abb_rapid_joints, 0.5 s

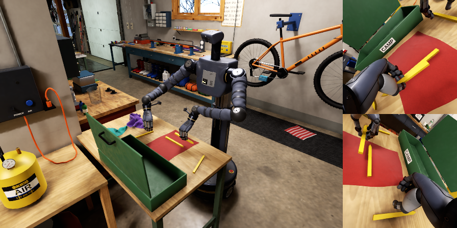R joints 38 37 -41 86 68 -64 -31, 573 -185 85, 0 0 -100, 56 83 0, 35, tips 15 22 124, 21 72 125, 4 72 125, -13 73 122, -28 74 109. L joints 60 34 -96 115 20 -77 87, 462 69 67, 0 1 -100, -100 9 0, 9, tips 15 -33 124, 22 -57 126, 4 -57 125, -12 -55 122, -28 -53 109. Torso joints 766. Base. Camera 1371 953 926, -59 -66 -46, -74 68 -2
T_ROB_R: MoveAbsJ [37.6,37.0,-40.6,85.7,67.9,-63.6,-31.1], vmax, fine, tool0;
T_ROB_R: g_MoveTo 34.9;
T_ROB_R: Set_thumb [14.8,21.7,124.1];
T_ROB_R: Set_index [20.7,71.6,125.1];
T_ROB_R: Set_middle [3.6,71.6,125.2];
T_ROB_R: Set_ring [-12.6,72.5,121.9];
T_ROB_R: Set_little [-27.5,74.5,109.2];
T_ROB_L: MoveAbsJ [59.7,34.1,-95.8,115.1,19.5,-77.1,87.3], vmax, fine, tool0;
T_ROB_L: g_MoveTo 9.1;
T_ROB_L: Set_thumb [15.4,-32.7,124.4];
T_ROB_L: Set_index [21.6,-57.0,126.0];
T_ROB_L: Set_middle [3.7,-56.6,125.1];
T_ROB_L: Set_ring [-12.3,-55.0,121.8];
T_ROB_L: Set_little [-27.8,-53.3,109.2];
Set_torso [766.0];
Set_base [0.0,0.0,0.0];

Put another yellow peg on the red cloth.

T_ROB_R: MoveAbsJ [45.4,33.6,-40.6,64.1,82.2,-72.7,-65.5], vmax, fine, tool0;
T_ROB_R: g_MoveTo 35.1;
T_ROB_R: Set_thumb [14.9,21.7,124.1];
T_ROB_R: Set_index [20.6,70.9,125.3];
T_ROB_R: Set_middle [3.6,71.3,125.1];
T_ROB_R: Set_ring [-12.5,72.0,121.8];
T_ROB_R: Set_little [-27.6,74.2,109.2];
T_ROB_L: MoveAbsJ [57.4,25.2,-95.7,108.9,17.9,-80.0,89.1], vmax, fine, tool0;
T_ROB_L: g_MoveTo 0.0;
T_ROB_L: Set_thumb [16.1,-47.5,119.7];
T_ROB_L: Set_index [20.4,-47.2,122.5];
T_ROB_L: Set_middle [4.2,-53.1,123.2];
T_ROB_L: Set_ring [-11.9,-52.0,120.7];
T_ROB_L: Set_little [-27.7,-53.6,109.2];
